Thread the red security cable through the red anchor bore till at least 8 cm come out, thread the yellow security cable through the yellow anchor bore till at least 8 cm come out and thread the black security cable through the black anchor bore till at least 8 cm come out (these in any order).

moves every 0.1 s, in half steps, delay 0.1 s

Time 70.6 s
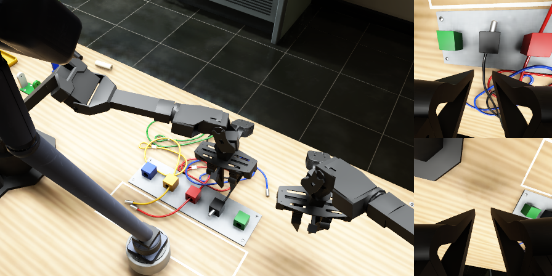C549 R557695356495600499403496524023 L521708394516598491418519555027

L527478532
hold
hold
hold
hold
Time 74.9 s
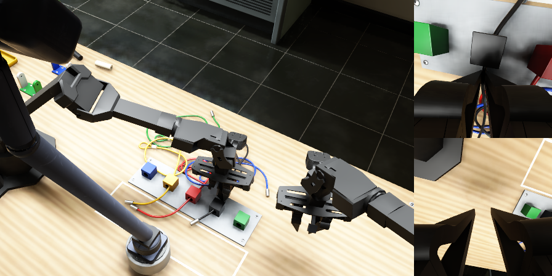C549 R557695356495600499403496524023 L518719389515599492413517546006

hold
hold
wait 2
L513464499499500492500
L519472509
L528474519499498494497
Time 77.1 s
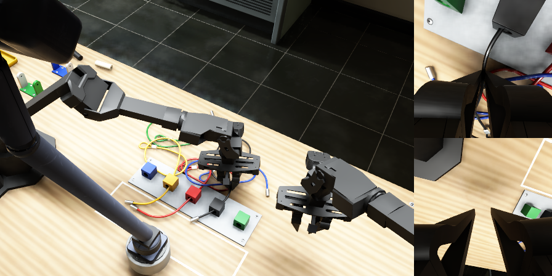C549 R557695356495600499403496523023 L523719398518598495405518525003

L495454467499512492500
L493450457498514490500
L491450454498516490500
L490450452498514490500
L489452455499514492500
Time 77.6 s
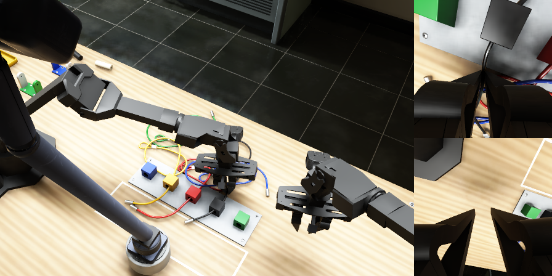C549 R557695356495600499403496523023 L520719394517598494407518531003

L491452458499512492500
L495452463498512490500
L498452470
hold
L505454481
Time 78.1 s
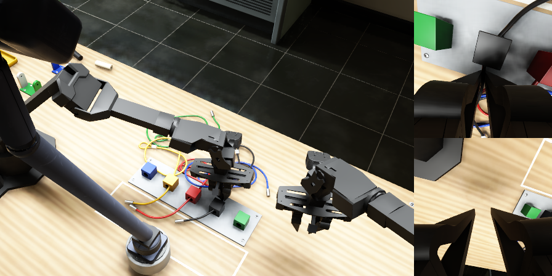C549 R557695356495600499403496523023 L518719389517598493409518536003

L506454484499504492517
hold
hold
hold
hold
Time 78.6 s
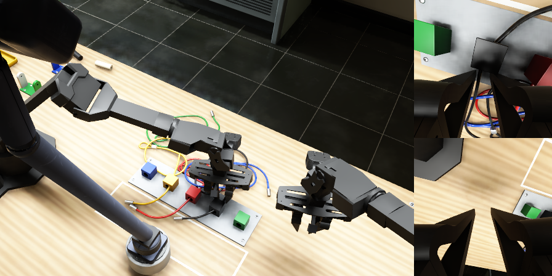C549 R557695356495600499403496523023 L517719388516598493409517537020

hold
L513464501499500492500
L517474508
L522476517499500494497
L527476523499502494500
L530478529499508494500
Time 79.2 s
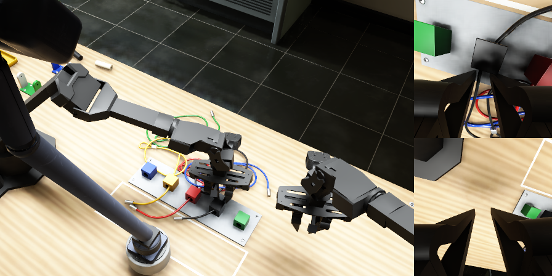C549 R557695356495600499403496523023 L518719389516598493409518538017

L529478531499514494500
L527476528499518492500
L525476522499516494500
L520476516499512494500
L517476510499506494483
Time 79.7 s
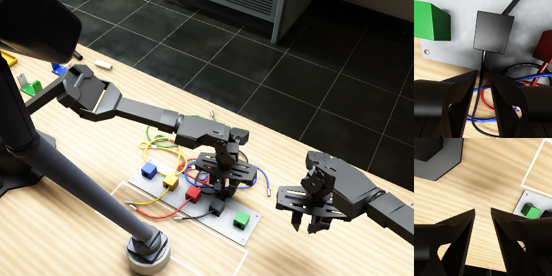C549 R557695356495600499403496523023 L520719393516598492413518546017

hold
L513476505
hold
hold
hold
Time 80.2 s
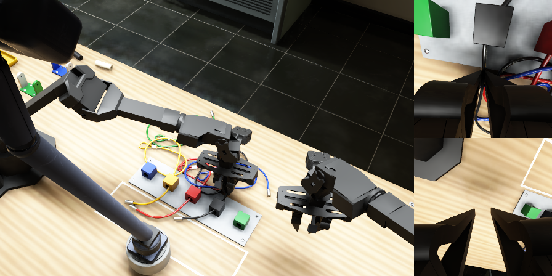C549 R557695356495600499403496523023 L521719394516598492414518548003

L507470497
L502462490499496492500
L497460484499494492500
L492458477499490492500
L489450468498490490500
L487452464496492491500
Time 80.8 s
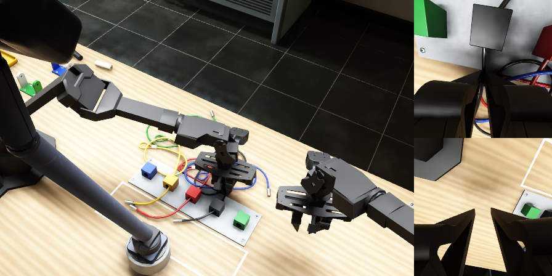C549 R557695356495600499403496523023 L519719393516598493412517544003

L488452466496494491500
L493452473497494493500
L496452480
L500454485499496492500
L503454486
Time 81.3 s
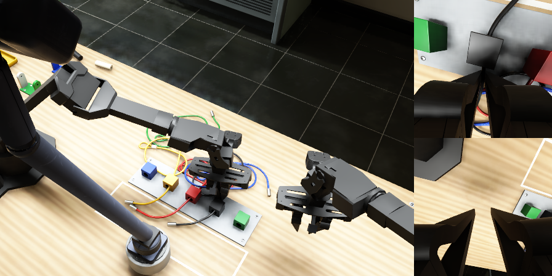C549 R557695356495600499403496523023 L516719390516599493410517540003

L505454487498500490513
hold
hold
hold
hold
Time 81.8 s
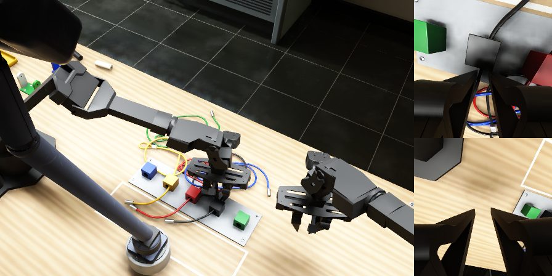C549 R557695356495600499403496523023 L516719390516599493410517539016

hold
L512442497498500490500
L513430505498500490505
L507408510501508491500
L495386515503518492500
L470372517507534497500
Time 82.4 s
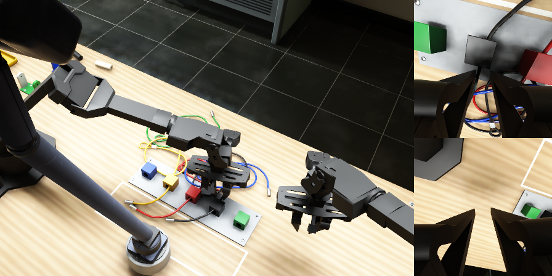C549 R557695356495600499403496523023 L515716390514599494410516541021

L445370519510548502500
L434378517510554504500
L434404513509550505500
L452426510507536501500
L471442504504524498500
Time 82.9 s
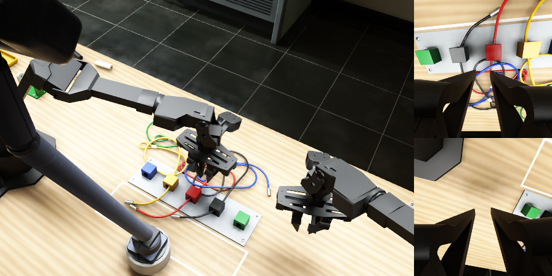C549 R557695356495600499403496523023 L503701393505600497429506570021

L487452499
hold
L498462496
hold
R495492504503498501504 L499462498499502492505
R496488506505500502500 L485460511
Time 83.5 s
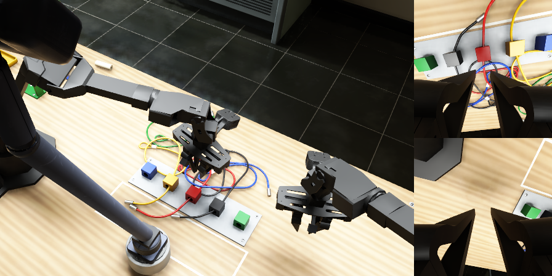C549 R557695356495600499403496523023 L501699394504600498432504573021

R494482507506500504508 L465456530499500492509
R494478507 L436448553
R494472507506500504509 L409442578499498492509
R494468507 L388438595
R495466509505500502509 L374438602497498493509
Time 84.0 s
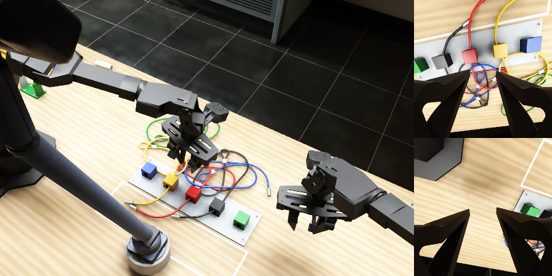C549 R557694356495600500403495523043 L492697399503600498433504574042

R495466509 L367440602498500494500
R495466509505500502508 L365442601498500494509
R494466507 L365446601500500496500
R494466507506500504505 L368448598500498496506
R494468507 L381456588
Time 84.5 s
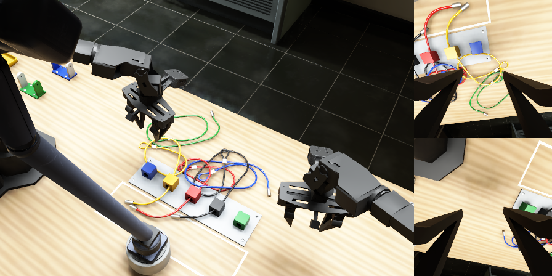C549 R557690356495600500403496523060 L467689419504600497433505574060

R492470508 L402462572
R494474507 L432474549
L458482529
hold
L492488506
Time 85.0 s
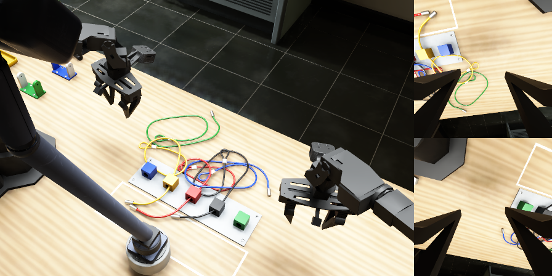C549 R557688356495600500403495523065 L449684432504600497432505574065

hold
hold
hold
hold
hold
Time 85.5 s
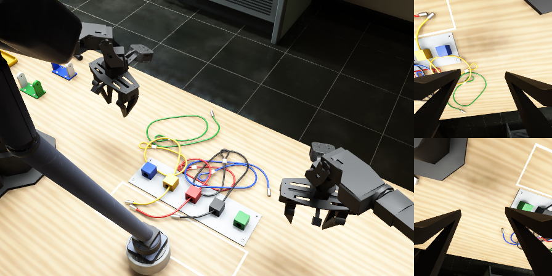C549 R557688356495600500403495523065 L448684433504600497433505574065

hold
hold
hold
hold
hold
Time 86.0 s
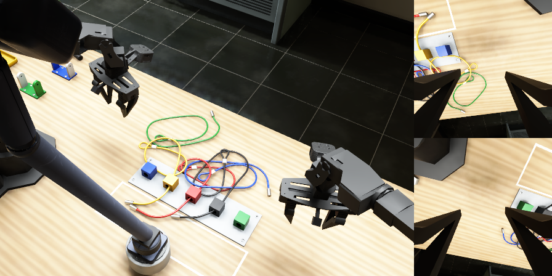C549 R557688356495600500403495523065 L448684433504600497432505574065

done
